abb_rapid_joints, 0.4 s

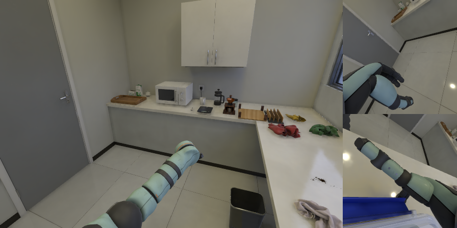R joints 12 64 -29 88 97 -64 -27, 382 -409 793, -16 -19 -97, 60 76 -24, 19, tips 103 3 28, 17 35 97, 4 36 95. L joints 60 14 -13 51 28 -115 114, 648 259 957, 2 1 -100, -46 -89 -2, 34, tips 13 -16 105, 18 -63 106, 3 -62 105. Torso joints 314. Base. Camera 112 34 1482, 86 36 -37, 38 -92 -2
T_ROB_R: MoveAbsJ [12.0,63.5,-28.6,88.4,97.2,-63.6,-27.2], vmax, fine, tool0;
T_ROB_R: g_MoveTo 19.1;
T_ROB_R: Set_thumb [103.1,3.5,27.7];
T_ROB_R: Set_index [16.8,34.7,97.4];
T_ROB_R: Set_middle [4.4,35.6,95.3];
T_ROB_L: MoveAbsJ [59.6,14.3,-13.3,51.5,27.7,-114.6,113.8], vmax, fine, tool0;
T_ROB_L: g_MoveTo 34.0;
T_ROB_L: Set_thumb [12.7,-16.0,105.0];
T_ROB_L: Set_index [17.8,-63.0,105.6];
T_ROB_L: Set_middle [3.0,-62.2,105.2];
Set_torso [313.7];
Set_base [0.0,0.0,0.0];

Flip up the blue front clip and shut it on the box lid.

T_ROB_R: MoveAbsJ [11.6,65.9,-26.9,92.8,98.0,-65.9,-23.1], vmax, fine, tool0;
T_ROB_R: g_MoveTo 18.9;
T_ROB_R: Set_thumb [102.6,3.0,28.0];
T_ROB_R: Set_index [16.9,33.1,96.2];
T_ROB_R: Set_middle [4.2,36.4,95.4];
T_ROB_L: MoveAbsJ [59.6,14.4,-13.3,51.7,27.7,-114.8,113.8], vmax, fine, tool0;
T_ROB_L: g_MoveTo 34.3;
T_ROB_L: Set_thumb [12.9,-16.3,105.0];
T_ROB_L: Set_index [18.4,-62.9,106.0];
T_ROB_L: Set_middle [3.0,-62.2,105.1];
Set_base [0.1,0.1,0.0];
